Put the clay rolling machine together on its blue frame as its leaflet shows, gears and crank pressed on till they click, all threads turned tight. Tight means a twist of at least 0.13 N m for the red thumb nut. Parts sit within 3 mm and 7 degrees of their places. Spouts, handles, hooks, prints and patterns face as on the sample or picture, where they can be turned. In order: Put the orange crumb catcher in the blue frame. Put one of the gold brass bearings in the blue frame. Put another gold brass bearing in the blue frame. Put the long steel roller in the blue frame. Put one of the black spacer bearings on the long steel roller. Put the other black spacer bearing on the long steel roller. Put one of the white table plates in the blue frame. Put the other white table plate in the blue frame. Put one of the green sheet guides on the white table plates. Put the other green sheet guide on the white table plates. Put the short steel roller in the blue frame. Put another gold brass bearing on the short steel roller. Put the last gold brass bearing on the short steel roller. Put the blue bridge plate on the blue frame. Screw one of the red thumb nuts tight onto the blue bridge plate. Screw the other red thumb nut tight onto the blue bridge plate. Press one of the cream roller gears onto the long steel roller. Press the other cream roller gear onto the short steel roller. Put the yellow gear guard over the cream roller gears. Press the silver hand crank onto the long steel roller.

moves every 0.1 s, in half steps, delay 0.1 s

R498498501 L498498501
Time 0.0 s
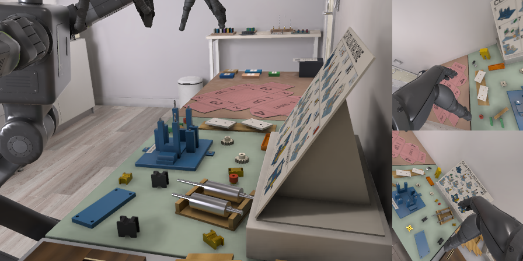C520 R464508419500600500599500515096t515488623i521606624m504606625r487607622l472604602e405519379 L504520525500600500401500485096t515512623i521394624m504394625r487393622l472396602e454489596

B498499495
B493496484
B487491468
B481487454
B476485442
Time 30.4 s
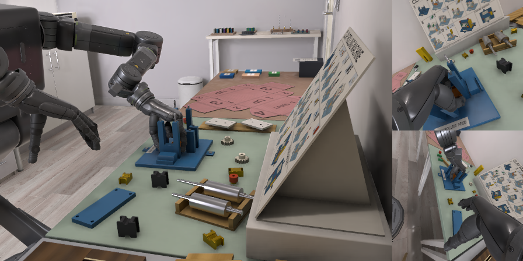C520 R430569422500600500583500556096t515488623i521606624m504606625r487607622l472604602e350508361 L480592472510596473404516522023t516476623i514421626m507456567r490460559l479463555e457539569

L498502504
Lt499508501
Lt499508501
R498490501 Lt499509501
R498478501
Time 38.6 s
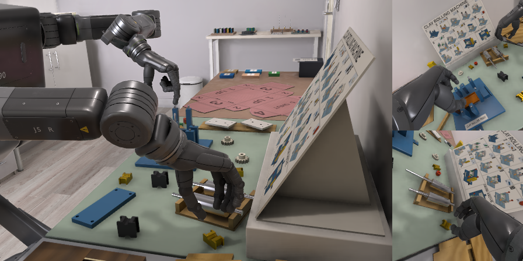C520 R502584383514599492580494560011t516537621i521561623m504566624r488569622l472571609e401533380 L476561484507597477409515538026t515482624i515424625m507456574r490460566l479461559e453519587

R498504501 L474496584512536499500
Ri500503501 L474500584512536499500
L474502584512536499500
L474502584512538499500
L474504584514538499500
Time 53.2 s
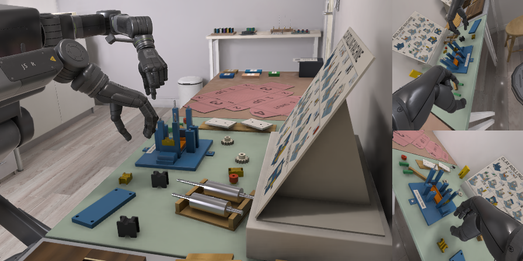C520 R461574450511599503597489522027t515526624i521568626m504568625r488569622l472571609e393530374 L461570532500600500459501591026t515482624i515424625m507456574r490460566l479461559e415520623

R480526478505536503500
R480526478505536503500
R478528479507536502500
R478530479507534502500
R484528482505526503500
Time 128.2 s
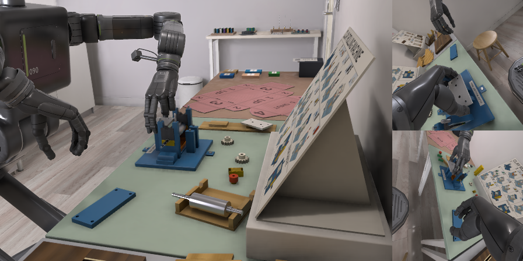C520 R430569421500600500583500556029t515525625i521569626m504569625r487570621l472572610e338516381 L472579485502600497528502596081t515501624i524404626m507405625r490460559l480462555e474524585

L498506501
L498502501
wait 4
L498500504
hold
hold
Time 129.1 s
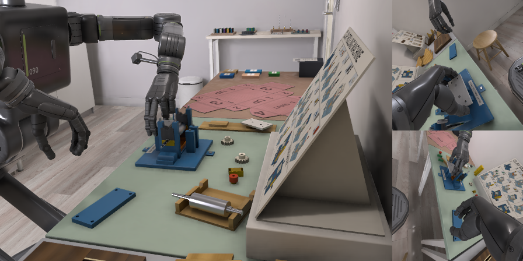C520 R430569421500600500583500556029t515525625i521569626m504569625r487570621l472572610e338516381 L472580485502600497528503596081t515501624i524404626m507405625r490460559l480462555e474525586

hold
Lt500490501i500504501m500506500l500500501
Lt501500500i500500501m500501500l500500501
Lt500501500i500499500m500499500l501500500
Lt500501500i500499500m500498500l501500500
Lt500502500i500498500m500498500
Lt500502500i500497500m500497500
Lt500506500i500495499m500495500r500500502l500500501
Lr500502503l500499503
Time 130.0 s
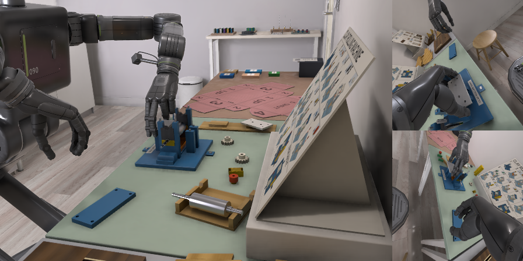C520 R430569421500600500583500556029t515525625i521569626m504569625r487570621l472572610e338516381 L472580485502600497528502596092t515506624i524399626m507400625r490459559l479463555e474525586

Li500499500r500500506
Lr500500504l500499503
Li500501500r500499503
Lr500500502
Li500499500r500500502
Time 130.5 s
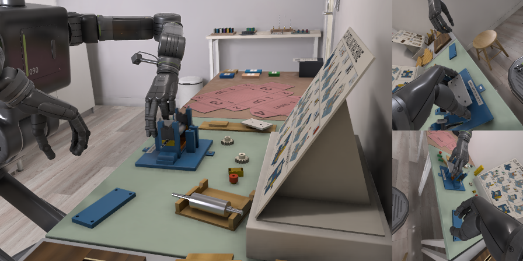C520 R430569421500600500583500556029t515525625i521569626m504569625r487570621l472572610e338516381 L472580485502600497528502596096t515509624i524398625m507397625r490460565l479461559e474525586

hold
hold
L498486501t500499500i500501500m500501500
L498472501
L500462503
L500458503
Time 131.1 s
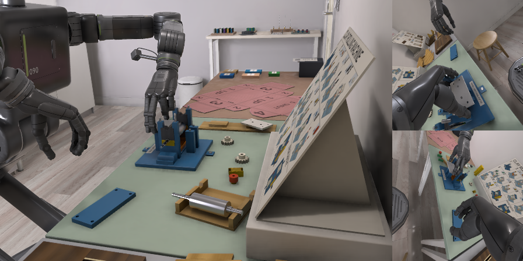C520 R430569421500600500583500556029t515525625i521569626m504569625r487570621l472572610e338516381 L472575485502600497528503596095t515508624i524398625m507398625r490460566l479461559e474523586

L500454503
L500450503e500472500
L505444503e498466501
L515442509500494500500
L540454522500484500500
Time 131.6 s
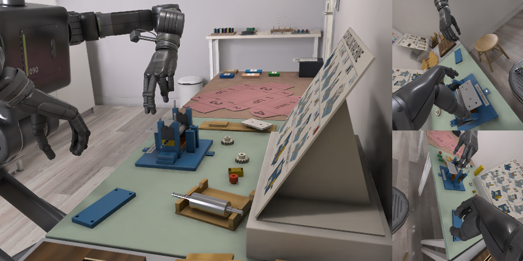C520 R430569421500600500583500556029t515525625i521569626m504569625r487570621l472572610e338516381 L473562485502600497526502597095t515508624i524398625m507398625r490460566l479461559e474515587

L566474535500474500500
L579496542500468503500
L583512544498466501500
L583524544500466500500e491504527
L582530543500466500500
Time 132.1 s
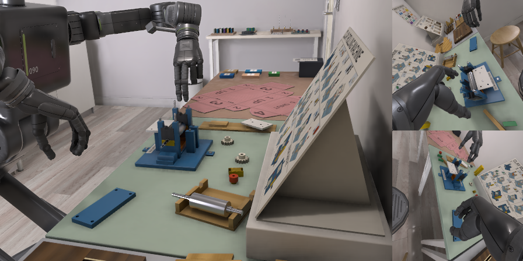C520 R430569421500600500583500556029t515525625i521569626m504569625r487570621l472572610e338516381 L494562496501600497497503600095t515508624i524398625m507398625r490460566l479461559e471515595

L581530541500466500500
L582532543500466500500
L582532543502468499500
L581532541502468499500
L581532541500468500500e500506500
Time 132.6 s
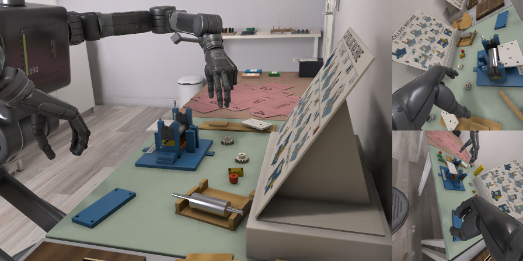C520 R430569421500600500583500556029t515525625i521569626m504569625r487570621l472572610e338516381 L517571507501600498466502594095t515508624i524398625m507398625r490460566l479461559e470519598

L578530541500468500500
L575530540500468500500
L570530537500470500500
L564530533502474499500
L556526530502478499500
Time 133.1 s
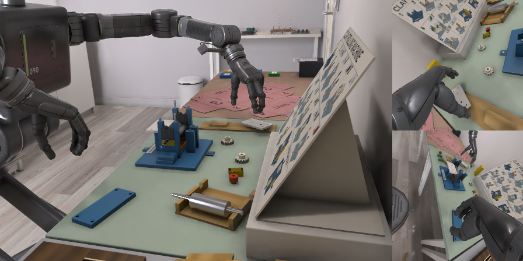C520 R430569421500600500583500556029t515525625i521569626m504569625r487570621l472572610e338516381 L537580517501600499441501581095t515508624i524398625m507398625r490460566l479461559e471522595

L539524520499484498500
L521518514499490498500
L508508507
hold
hold
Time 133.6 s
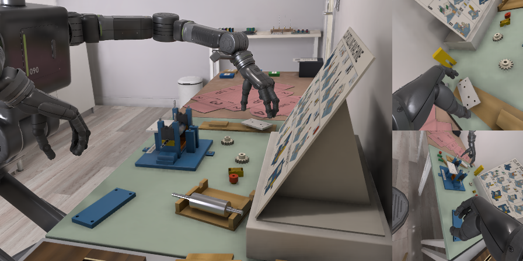C520 R430569421500600500583500556029t515525625i521569626m504569625r487570621l472572610e337516381 L543584520501600499435502576095t515508624i524398625m507398625r490460566l479461559e472525593

L498498501
L498500501
L498512501
L498524501
L498530501e502510493
L500530500e501508492
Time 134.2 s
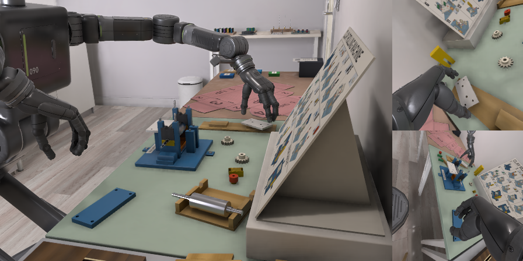C520 R430569421500600500583500556029t515525625i521569626m504569625r487570621l472572610e338516381 L543589520501600499435502576095t515508624i524398625m507398625r490460566l479461559e472527592

L498528501
L498524504
L500512503
hold
L498498501
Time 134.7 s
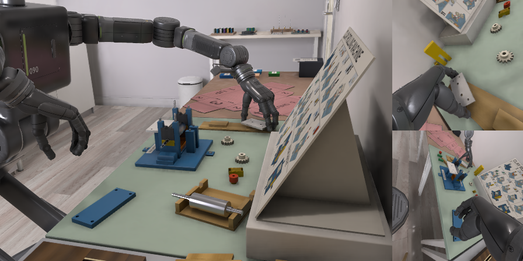C520 R430569421500600500583500556029t515525625i521569626m504569625r487570621l472572610e338516381 L543594520501600499435502576095t515508624i524398625m507398625r490460566l479461559e472529591

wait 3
Lt500493500i500506500m500505500
hold
Lt500494500i500505500m500505500
Lt500499500i500501500m500505500
Lm500505500
Lt500493501i500503501m500501500
Lt500483501i500506501m500503500r500499498l500499498
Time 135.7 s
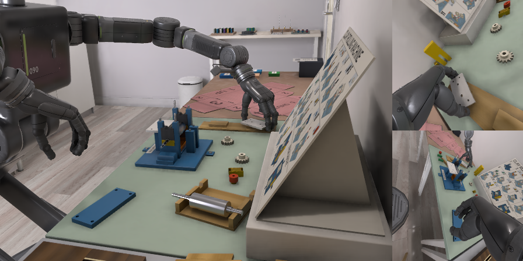C520 R430569421500600500583500556029t515525625i521569626m504569625r487570621l472572610e338516381 L543594520501600499435502576085t515504624i524404625m507405625r490460566l479461559e472529591

Lt500476501i499509501m500507500r500500497l501500497
Li499511501m499510500l501500497
Lt501479500r500500497l501499497
Lr500500497l501500497
Lm500510500l500500498
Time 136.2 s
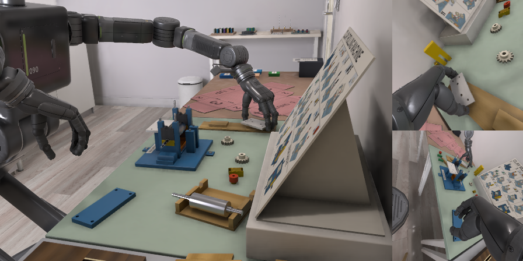C520 R430569421500600500583500556029t515525625i521569626m504569625r487570621l472572610e338516381 L543594520501600499435502576081t515500624i523404625m506404625r490460562l479460555e472529591

Lr500500497l500500498
hold
hold
L498496501i500512501r500499498l500499498
hold
hold
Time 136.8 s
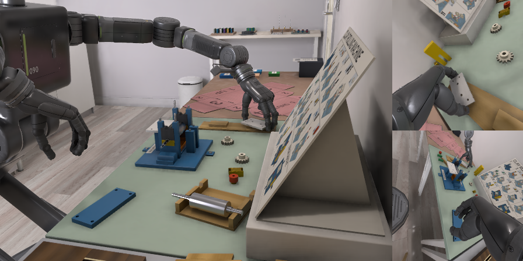C520 R430569421500600500583500556029t515525625i521569626m504569625r487570621l472572610e338516381 L543594520501600499435502576081t515500624i524404625m506404625r490459558l479460552e472529591

Li499511501r499499499l500499499
hold
Ll501501502
Li499510501l501501502
hold
Ll501501501
Li500510501
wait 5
L498490501
L497482500
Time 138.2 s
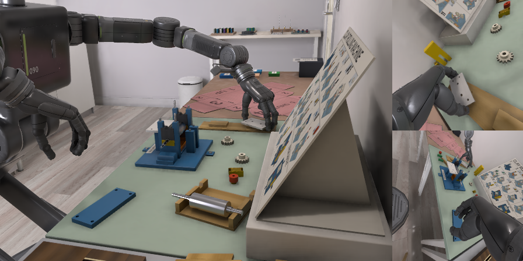C520 R430569421500600500583500556029t515525625i521569626m504569625r487570621l472572610e338516381 L543594520501600499435502576081t515500624i524404625m506404625r490458557l479461553e472529591

L496472498500502500500
L489464493500506500500
L475458481500514500500
L461456470500522500500
L451456460500528500500
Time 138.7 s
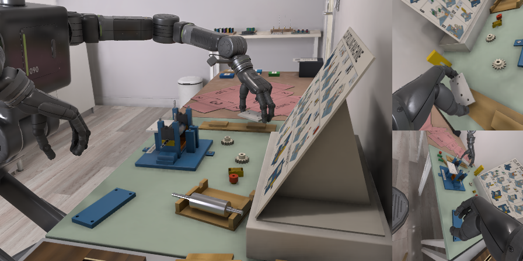C520 R430569421500600500583500556029t515525625i521569626m504569625r487570621l472572610e338516381 L538585516501600499443501582081t515500624i524404625m506404625r490458557l479461553e472525592

L444452455500532500500
L442452452500532500500e504480492
L438452450500534500500e504478489
L436450448498536501500e506482482
L436450448500538503500
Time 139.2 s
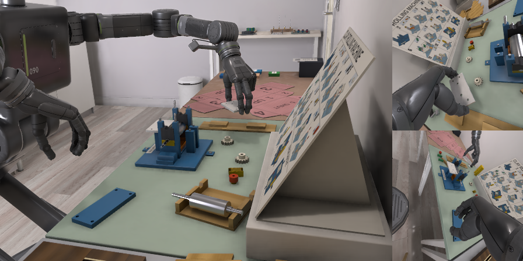C520 R430569421500600500583500556029t515525625i521569626m504569625r487570621l472572610e338516381 L522572502501600499471502596081t515500624i524404625m506404625r490458557l479461553e473520590

L436450448501538502500
L436452448500536500500
L436456448498536501500
L435464449498536501500
L436480451500536500500e506492459
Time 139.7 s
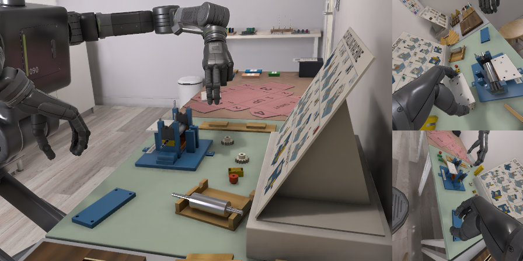C520 R430569421500600500583500556029t515525625i521569626m504569625r487570621l472572610e338516381 L505560487500600499506501600080t515500624i524404625m506405625r490458557l479461553e475518581

L440500453500534500500e507500457
L453530463500526500500e504518463
L470554478498518501500e503532478
L485558491
L494552499
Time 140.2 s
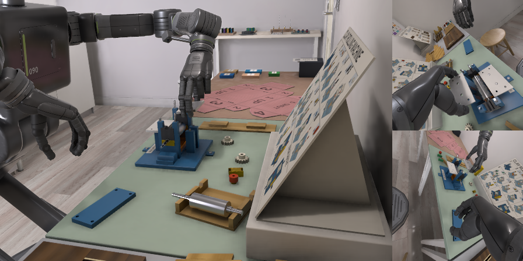C520 R430569421500600500583500556029t515525625i521569626m504569625r487570621l472572610e338516381 L494570478500600499527501596080t515499624i524404625m506405625r490458557l479461553e476522573

R500496503 L500538503500500500500
L500530503
L498516501
hold
hold
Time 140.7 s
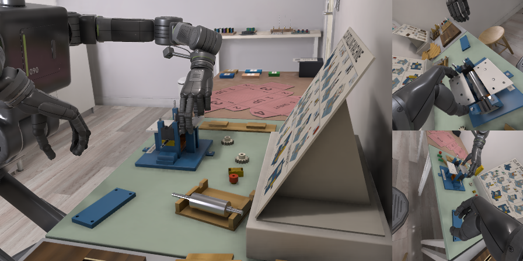C520 R430569421500600500583500556029t515525625i521569626m504569625r487570621l472572610e338516381 L494577478500600499527501596080t515499624i524404625m506405625r490458557l479461553e476526573

hold
L502500503503500510500
L502504503508498519500
L501506502508498519500
L502504503504500515500
L501504502
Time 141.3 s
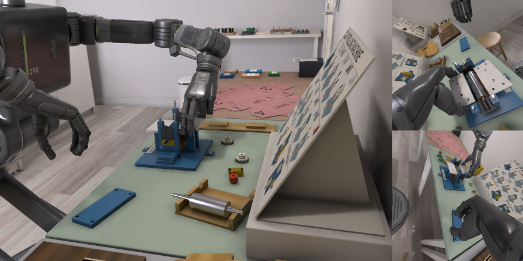C520 R430569421500600500583500556029t515525625i521569626m504569625r487570621l472572610e338516381 L495578478486599503526501596080t515499624i524404625m506405625r490458557l479461553e476528568

L500506503501500502500
L500508503
L500508503
L498504501
hold
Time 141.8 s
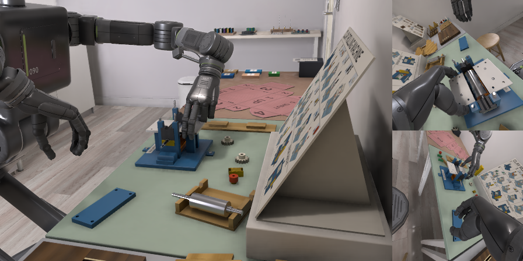C520 R430569421500600500583500556029t515525625i521569626m504569625r487570621l472572610e338516381 L495580478485599504526500596080t515499624i524404625m506405625r490458557l479461553e476530567

hold
hold
hold
L498500504
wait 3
Lt500490501i500505501m500504500l500501501
Lt500501500i500501500m500501500l500500501
Li500499500m500499500l500499500
Lt500501500i500498500m500498500l500499500
Lt500501500i500498500m500498500
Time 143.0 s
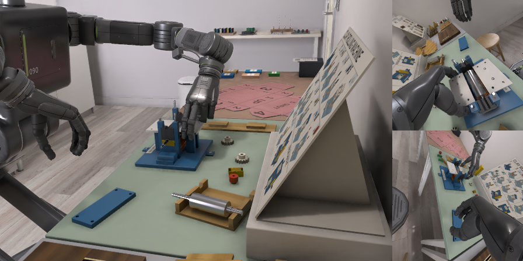C520 R430569421500600500583500556029t515525625i521569626m504569625r487570621l472572610e338516381 L495581478485599504526500596084t515502624i524402625m506403625r490458557l478460553e476530568

Lt500502500i500498500m500497500
L498498501t500508500i500494500m500493500r500501502l501500502
Li500497500m500495500r501503503
Lr500501506
Lt501500500l500500502
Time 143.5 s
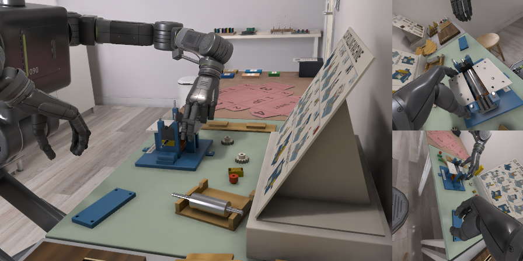C520 R430569421500600500583500556029t515525625i521569626m504569625r487570621l472572610e338516381 L495581478485599504526500596096t514509624i524397625m506397625r490461560l479460555e476530568

Lr500500503
Lr500500502l500500502
Lr500500502
Lr500500502l501500502
Lr500500502
L500490503
L500478503l500500501
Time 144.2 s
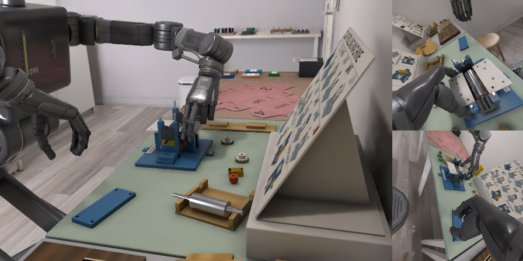C520 R430569421500600500583500556029t515525625i521569626m504569625r487570621l472572610e338516381 L495580478485599504526500596096t515509624i524397625m506397625r490460566l479461559e476530568

L498466501e501478502
L498460501e501474502
L500466503
L500482503
hold
